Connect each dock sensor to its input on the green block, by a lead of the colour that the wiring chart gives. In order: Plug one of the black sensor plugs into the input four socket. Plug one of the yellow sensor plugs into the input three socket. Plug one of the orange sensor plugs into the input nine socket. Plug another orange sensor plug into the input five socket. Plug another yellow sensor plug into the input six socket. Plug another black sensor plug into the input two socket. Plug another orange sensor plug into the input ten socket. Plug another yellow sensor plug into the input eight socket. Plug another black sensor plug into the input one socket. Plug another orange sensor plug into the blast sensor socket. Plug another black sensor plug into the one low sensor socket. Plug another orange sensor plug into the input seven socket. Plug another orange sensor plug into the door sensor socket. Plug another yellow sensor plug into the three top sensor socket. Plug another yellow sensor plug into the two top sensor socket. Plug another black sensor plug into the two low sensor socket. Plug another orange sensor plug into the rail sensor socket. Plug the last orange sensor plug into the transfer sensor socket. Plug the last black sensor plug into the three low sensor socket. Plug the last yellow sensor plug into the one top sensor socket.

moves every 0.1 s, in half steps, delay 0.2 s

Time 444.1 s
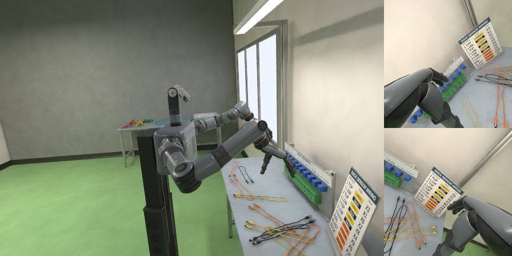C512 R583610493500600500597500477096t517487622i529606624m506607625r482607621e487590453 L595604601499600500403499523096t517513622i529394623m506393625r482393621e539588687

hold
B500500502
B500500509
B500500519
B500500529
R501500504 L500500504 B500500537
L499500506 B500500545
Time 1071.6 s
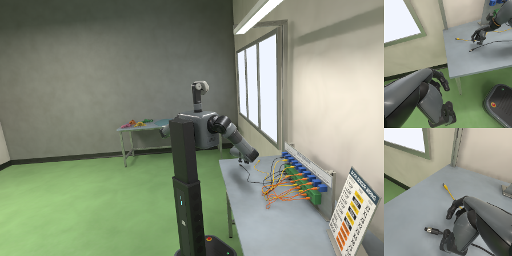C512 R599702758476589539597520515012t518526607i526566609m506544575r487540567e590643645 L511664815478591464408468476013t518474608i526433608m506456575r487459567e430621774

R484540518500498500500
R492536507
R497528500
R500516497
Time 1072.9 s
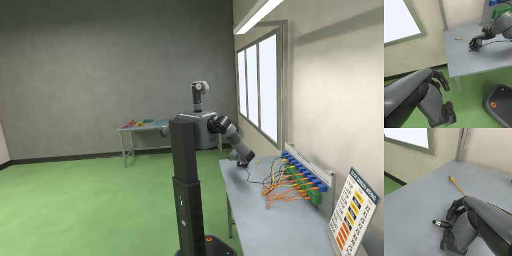C512 R595713763475589539597519517009t518528608i525564608m506544575r487540567e585646651 L511664815478591464408468476013t518474608i526433608m506456575r487459567e430621774

Rt500501500i500495500
Rt499502500i499495500
R500502500t500501499i500499499r500500499
Rt501506497i500495497m500500498r500500497
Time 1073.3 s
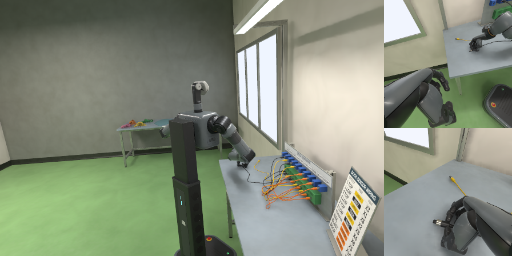C512 R595713763475589538596520518003t518531608i525558609m506544575r487540567e586645651 L511664815478591464408468476013t518474608i526433608m506456575r487459567e430621774

Rt502510495i500492495m500500497
R500498500t501511495i499491494m500500497r500500497
R498476499500502500500t502512495i499489494m500500497r500500497
R499450492500504500500t502510496i499491495m500500497r500500497
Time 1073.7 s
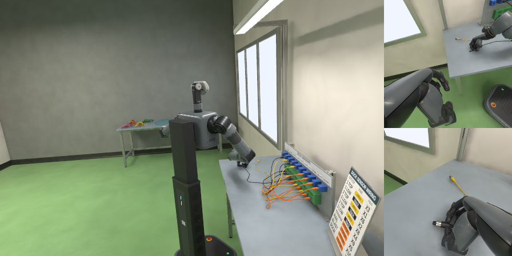C512 R595713763475589538596520518001t517533607i525556608m506544573r487540565e586645652 L511664815478591464408468476013t518474608i526433608m506456575r487459567e430621774

R495440466498514503500t502506498i499494497m500500497r500500497
R492446437495524506500t502507497i499493496m500500497r500500497e502502450
R491462414497530508500t503508497i500492496m500500497e496504435
R492478402496532509500t503510496i499490495m500500497r500501498e487506426
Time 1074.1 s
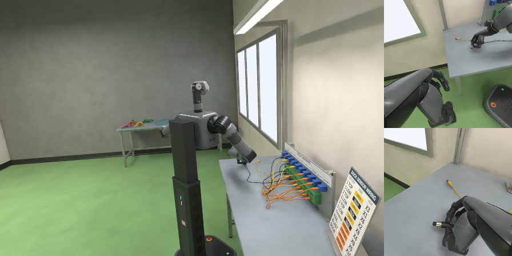C512 R594704760476589538597521512000t516533607i525556608m506544569r487540561e586645648 L511664815478591464408468476013t518474608i526433608m506456575r487459567e430621774

R491490397494534508500t503511495i499489494m500500497r500501498e478506425
R491494397494534508500t503512495i499489493m500501498e474504424
R491496397496532509500m500501498r500501499e472498423
R493496398499532509500e471494422
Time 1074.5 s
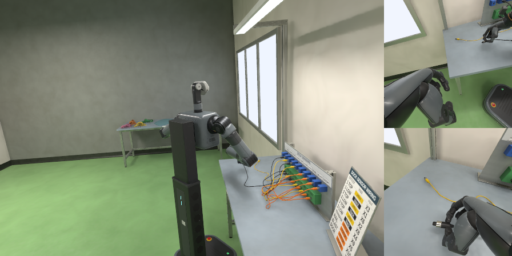C512 R592698740480589541596527489000t516533607i525556609m506544565r487541558e584646632 L511664815478591464408468476013t518474608i526433608m506456575r487459567e430621774

R493496398499532509500e468488422
R494496396499532509500e466482421
R494496396499532509500e463476421
R494498399499534509500e464470424
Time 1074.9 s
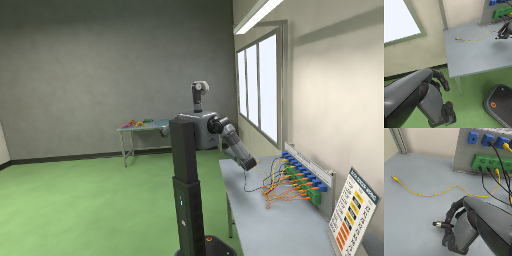C512 R591697718485588545588533466001t516533607i525556609m506545563r487542557e577645615 L511664815478591464408468476013t518474608i526433608m506456575r487459567e430621774

R499500403499534509500
R502504405500532510500e446468431
R506510408501532508500e416478436
R511514407501532508500t503510496i499490494r500501499e406480446
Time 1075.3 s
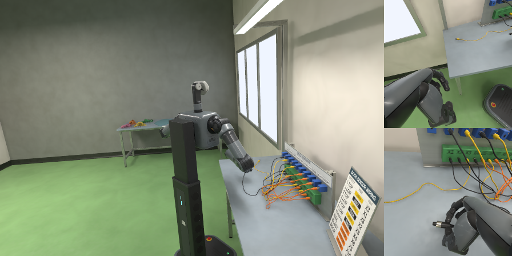C512 R590696696490587547574538445001t516533607i525556609m506545563r487542557e569638598 L511664815478591464408468476013t518474608i526433608m506456575r487459567e430621774

R520514405502532507500t503511495i499489493e407476454
R530510405502532507500t503510496i499490494e428468460
R540500405502532507500t503509496i499492495e454458461
R550486408504532508500t503510496i499490494e470454466
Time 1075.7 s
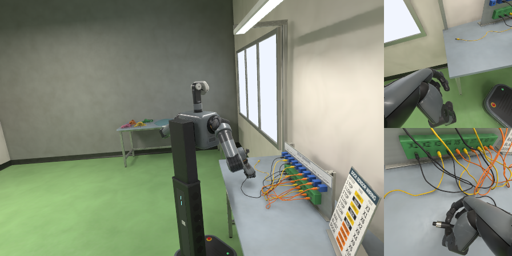C512 R593698675496586551557544430001t516533607i525556609m506545563r486543556e551633585 L511664815478591464408468476013t518474608i526433608m506456575r487459567e430621774

R562468412505534506500t503511495i499489493e480456470
R571452416505534506500t503510496i499490494
R573434417505532506500t503511495i499489493
R570420417504532505500t504512495
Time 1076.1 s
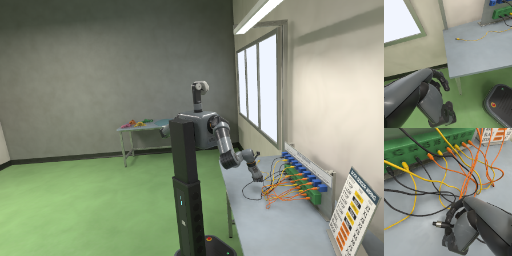C512 R604695655504584554535550421001t517533607i525556609m506545563r486543556e543623577 L511664815478591464408468476013t518474608i526433608m506456575r487459567e430621774

R557416422504532505500e487480491
R545420429506532505500e485488494
R535432439508532503500e486498499
R528448448506532505500
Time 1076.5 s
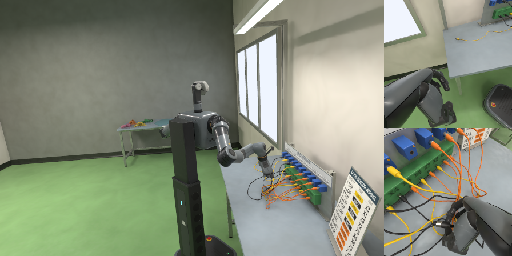C512 R618679637514582555512554417001t517533607i525556609m506545563r486543556e539617574 L511664815478591464408468476013t518474608i526433608m506456575r487459567e430621774

R533466458506532505500
R546482464508532503500
R560498475508532503500
R569510483508530503500
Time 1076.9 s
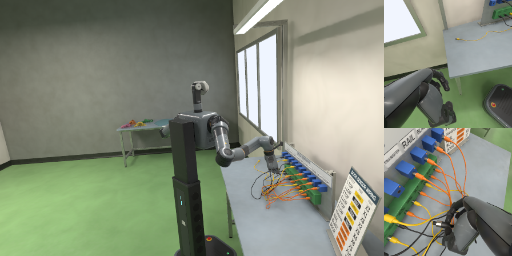C512 R626667626525579556490559420001t517533607i525556609m506545563r486543556e538619575 L511664815478591464408468476013t518474608i526433608m506456575r487459567e430621774

R570514492507526500500
R564514497506520499500e552512513
R553508499503512500500
R540502499
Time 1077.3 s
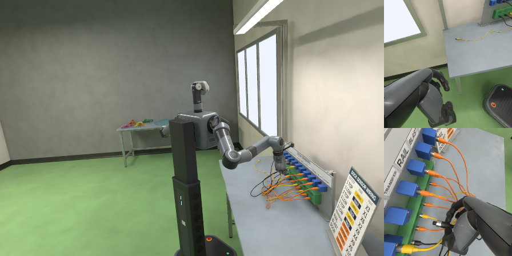C512 R640669621536577554472564428001t517533607i525556609m506545563r486543556e548624578 L512664815478591464408468476013t518474608i526433608m506456575r487459567e430621774

R520500500t503510496i499490494
R506500499t503506498i499493496
Rt503505498i500494496
hold
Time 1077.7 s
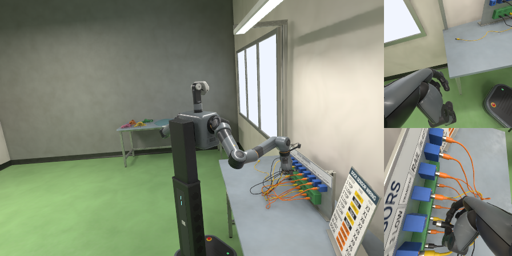C512 R649670621538576553468564430001t517533607i525556609m506545563r486543556e556625580 L512664815478591464408468476013t518474608i526433608m506456575r487459567e430622774

hold
hold
R508502499500494497500
R516504499498488496500
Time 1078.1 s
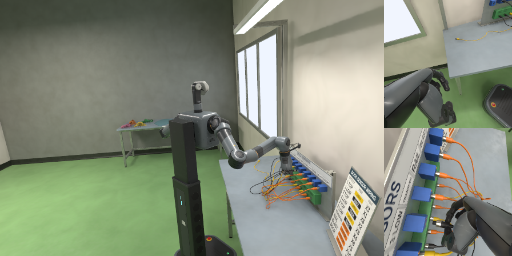C512 R649670621538576553468564430001t518533608i525556609m506545563r486543556e556625580 L511664815478591464408468476013t518474608i526433608m506456575r487459567e430622774

R516502499500490497500t500506498i499494497
R516500499
R516500499
R513502499
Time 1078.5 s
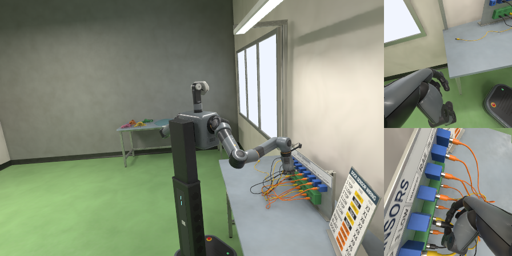C512 R652670621537575554474565428001t517533608i525556609m506545563r486543556e557624580 L511664815478591464408468476013t518474608i526433608m506456575r487459567e430621774

R507500500
Rt502507497i499492496
Rt503508497
Rt503510496i499490495
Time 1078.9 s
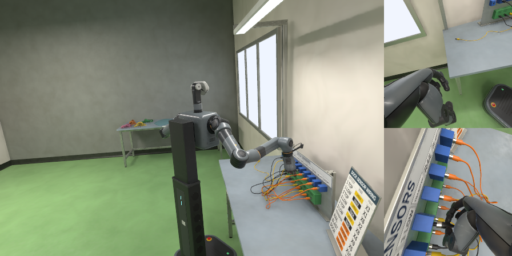C512 R654671621536575555474565428001t516533607i525556609m506545563r486543556e559625581 L511664815478591464408468476013t518474608i526433608m506456575r487459567e430622774

Rt503511495i499489493
R503498500t504513494i499487492
R494498501
R484500501
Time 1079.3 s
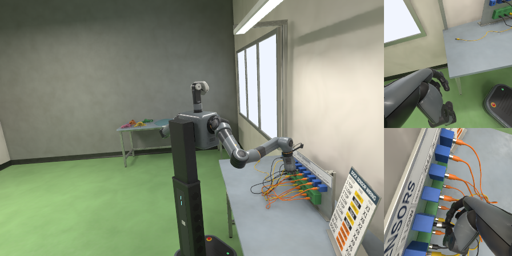C512 R654671621537575555474565428000t515534607i525556609m506545563r486543556e559625581 L511664815478591464408468476013t518474608i526433608m506456575r487459567e430622774

R477500501t503511495i499489493
R477500501t503507497i499492496
R488500499t503506498i500493497
R501500498
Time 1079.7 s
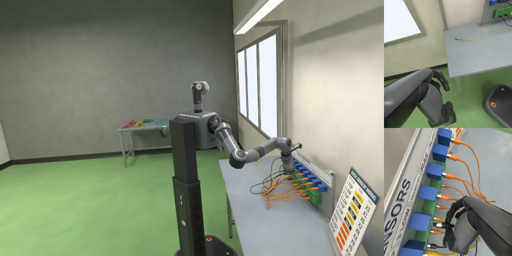C512 R651671621537575555474565428000t515534607i525556609m506545563r486543556e556625580 L512664815478591464408468476013t518474608i526433608m506456575r487459567e430622774

R506500499
hold
hold
hold
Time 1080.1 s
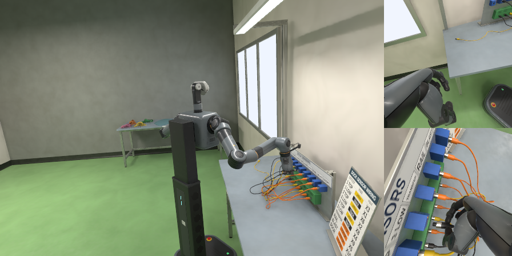C512 R650670621537575555474565428001t516533608i525556610m506545563r486543556e555625580 L511664815478591464408468476013t518474608i526433608m506456575r487459567e430621774

hold
hold
R506500499501506506500
R511500498500510510500
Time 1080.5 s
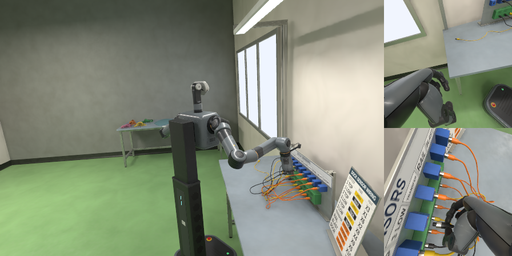C512 R650670621537575555474565428001t516533608i525556610m506545563r486543556e555625580 L511664815478591464408468476013t518474608i526433608m506456575r487459567e430622774

R514500501
R514500501
R513500499500502500500
R511500498
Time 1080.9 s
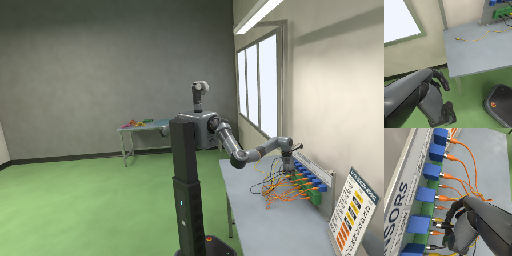C512 R652671621536577553468564430001t516533608i525556610m506545563r486543556e559625581 L511664815478591464408468476013t518474608i526433608m506456575r487459567e430621774

R507498500
Rt503508496i499492495
Rt503510496i499490494
Rt503511495
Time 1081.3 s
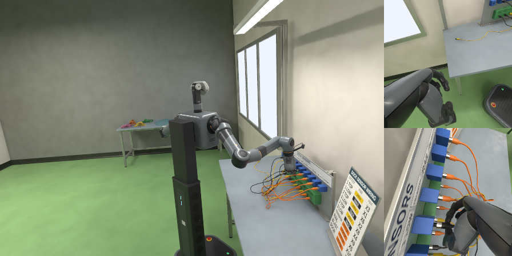C512 R654671621536577553467563430000t515533608i525556610m506545563r486543556e561625582 L511664815478591464408468476013t518474608i526433608m506456575r487459567e430622774

Rt503512495i499488493
Rt504513494i499487492
hold
hold
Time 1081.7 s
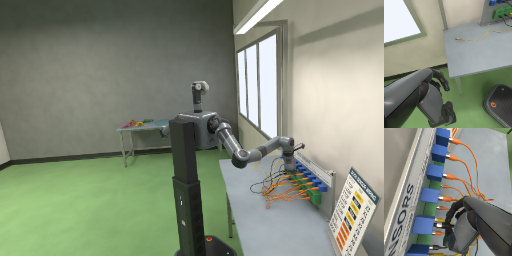C512 R654671621536577553467563430000t515534608i525556610m506545563r486543556e561625582 L511664815478591464408468476013t518474608i526433608m506456575r487459567e430622774

hold
hold
hold
R506498502499500494500
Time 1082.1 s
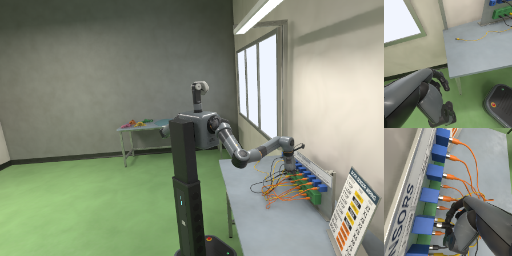C512 R654671621536577553467563430000t515534608i525556610m506545563r486543556e561625582 L511664815478591464408468476013t518474608i526433608m506456575r487459567e430622774

R506494505500500490500t505519490i498482487m500500501r500500501
R510492507499500487500t506522487i498479484e489496495
R512490507501498486500t506522487i498478483
R517490507500498483500
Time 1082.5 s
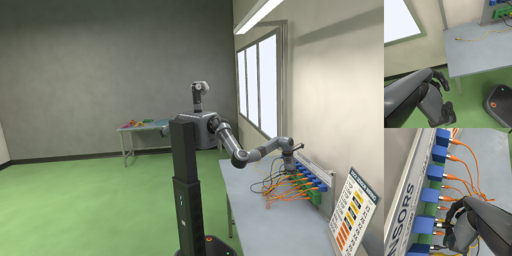C512 R654670621539576552469564430000t515534608i525556610m506545563r486543556e560625582 L511664815478591464408468476013t518474608i526433608m506456575r487459567e430622774

R520490510500500483500m500500499
R520490510499500487500
R521490508500498493500
L500502503
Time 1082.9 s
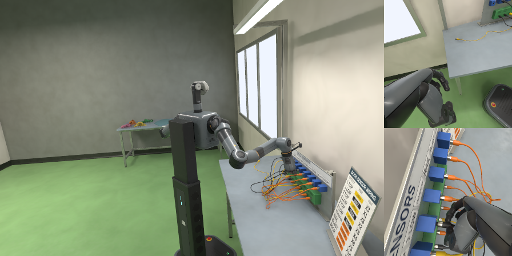C512 R656670621546572552475567430000t514536607i525557611m506545564r486543557e557625581 L511664814478591464408468476013t518474608i526433608m506456575r487459567e430621774

R517490510
hold
hold
hold
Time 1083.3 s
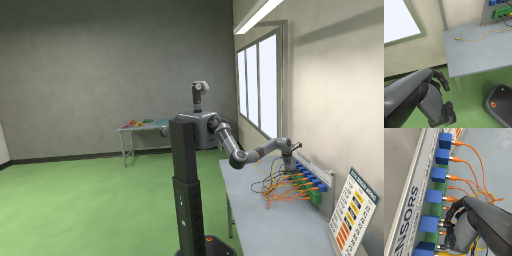C512 R657670621547571552476567430000t513536607i525558611m506545563r486543557e557626581 L511664815478591464408468476013t518474608i526433608m506456575r487459567e430621774

R511490508 L505502504
hold
Rt506516492i499481487 L502502504
R506494505t502505497i499493496
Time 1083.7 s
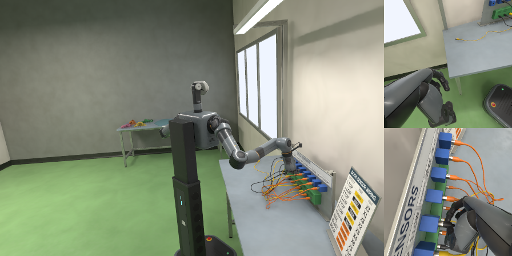C512 R657670621547571552476567430000t513537607i525558611m506545563r486543557e557626581 L511664814478591464408468476013t518474608i526433608m506456575r487459567e430621774

R502500501t500499500i500501500
R500500500t500498500
R500500500t500498500i500501500
R489494495t500497500i500502500 L503500500
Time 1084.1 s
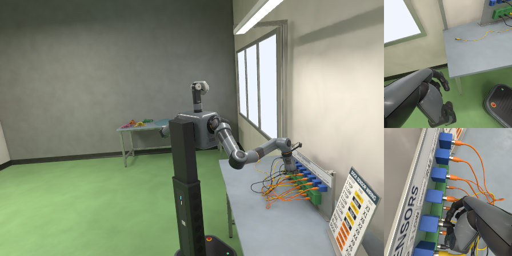C512 R657670621547571553477568430000t513536607i525559611m506545563r486543557e557626581 L511664815478591464408468476013t518474608i526433608m506456575r487459567e430621774

R475484489t501494500i501506499m500500502r500499501
R459470492498500499500t502491501i501509498m500500506r500499505
R447462498496498499500t503494501i501508498m500498507r500498506
R427470501489494502500i501505498m500499507r500498506e453478480
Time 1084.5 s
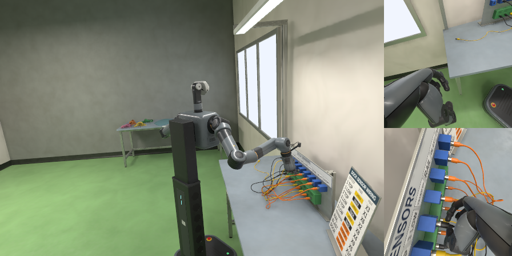C512 R655668621547570553478568430004t513532607i525562611m506545564r486543557e554625580 L512664815478591464408468476013t518474608i526433608m506456575r487459567e430621774

R411486509482492504500i500499499m500500505r500499505e446478483
R412506530479490502500t501500500i500497500m500501504e448508504
R419522547477488501500e457540525
R430532558479488502500e473544530 L499502502
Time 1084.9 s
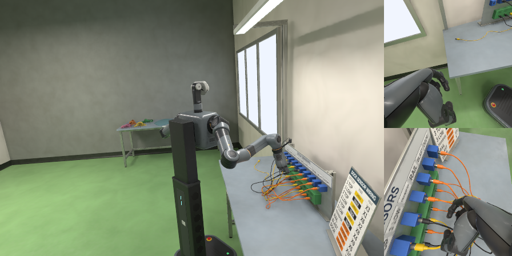C512 R639662620545575549480562424013t516526608i526569608m506543572r487540565e543622577 L512664815478591464408468476013t518474608i526433608m506456575r487459567e430621774

R441536561480490500500e475560548
R444540563480490500500e472572566
R442542569478490499500e476562564
R443542572480490497500e476550560
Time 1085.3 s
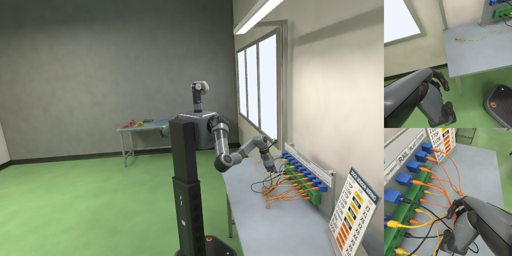C512 R623668631542582539487548413012t517527608i526566609m506544574r487540566e535632584 L511664815478591464408468476013t518474608i526433608m506456575r487459567e430621774

R444546573480490497500e471546563
R444546573478490496500e465542568
R444546573478490496500e458534571
R449542567482490497500e455526569
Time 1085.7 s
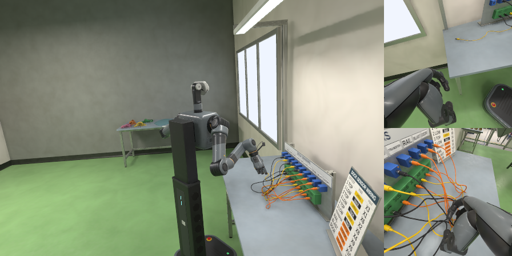C512 R611678646540587529494534406012t517527608i526566609m506544575r487540566e529644597 L511664815478591464408468476013t518474608i526433608m506456575r487459567e430621774

R457534555488492496500e460516555
R472522534492496497500
R489510512
hold
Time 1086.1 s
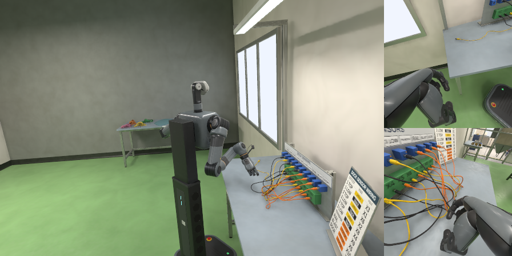C512 R600686661541589520502521402012t517527608i526566609m506544575r487540566e520650612 L511665815478591464408468476013t518474608i526433608m506456575r487459567e430621774

L501498498
hold
hold
hold
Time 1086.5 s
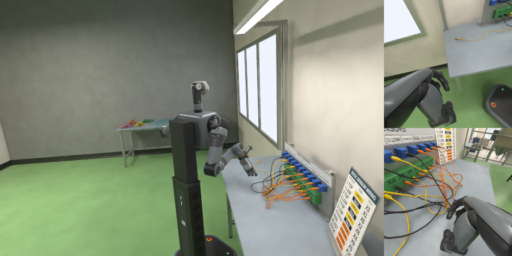C512 R598688662542589519502520402012t517527608i526566609m506544575r487540566e519650613 L511664815478591464408468476013t518474608i526433608m506456575r487459567e430621774

R497500500
hold
hold
hold
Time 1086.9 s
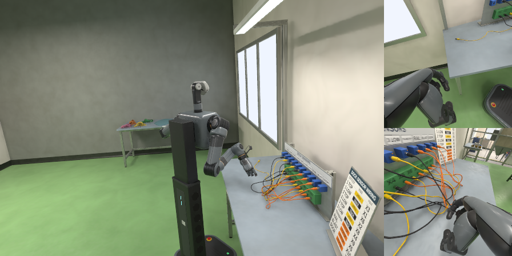C512 R598688662541589519502520402012t517527608i526566609m506544575r487540566e519650613 L511664815478591464408468476013t518474608i526433608m506456575r487459567e430621774

B500500504
B500500513
B500500526
L497500500 B500500539
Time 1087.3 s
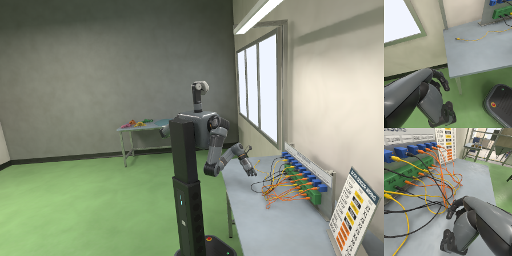C512 R598688663541589519503520402012t517527608i526566609m506544575r487540566e519650613 L511664815478591464409468475013t518474608i526433608m506456575r487459567e429621774

B500500549
R499498502 L496500499 B500500558
R500500503 B500500565
B500500571
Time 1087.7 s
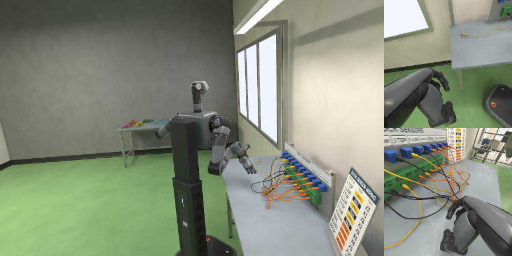C512 R599688676539589524515520403012t517527608i526566609m506544575r487540566e526650616 L493664816483591461412468464013t518474608i526433608m506456575r487459567e419621766

B500500575
B500500578
B500500578
B500500576
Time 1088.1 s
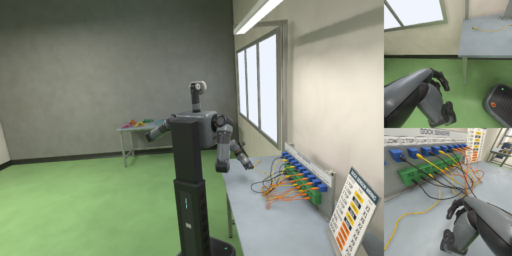C512 R597688698533589532535520409012t517527608i526566609m506544575r487540566e538650624 L463664812491591459422468446013t518474608i526433608m506456575r487459567e402621748

B500500573
L500500500 B500500568
B500500560
B500500551
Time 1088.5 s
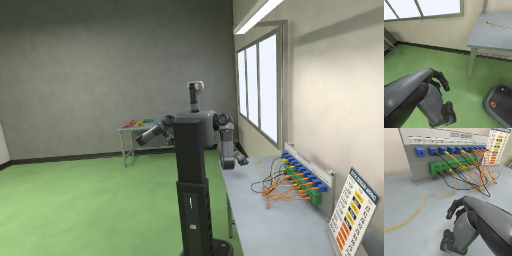C512 R589688720525589538555520419012t517527608i526566609m506544575r487540566e549650635 L433664801501591458436468430013t518474608i526433608m506456575r487459567e388621725

B500500541
R502500499 L502498501 B500500530
B500500518
R502500498 L504500501
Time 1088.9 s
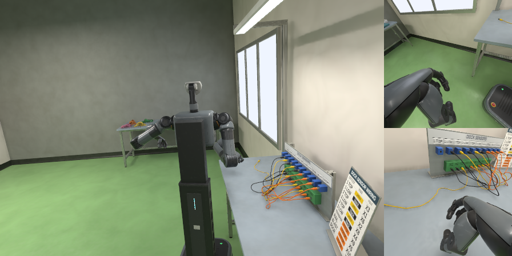C512 R581688733519589541566520428012t517527608i526566609m506544575r487540566e555650644 L415664790507591458447468421013t518474608i526433608m506456575r487459567e382621707

R502500498
hold
hold
hold
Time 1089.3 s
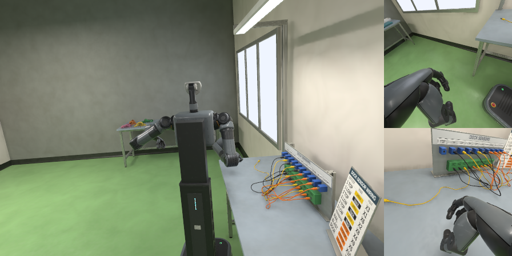C512 R580688735518589542568520429012t517527608i526566609m506544575r487540566e556650645 L413664789508591458449468420013t518474608i526433608m506456575r487459567e381621703

R505500503
R526500519
R551500539500498500500
R570502553500496500500
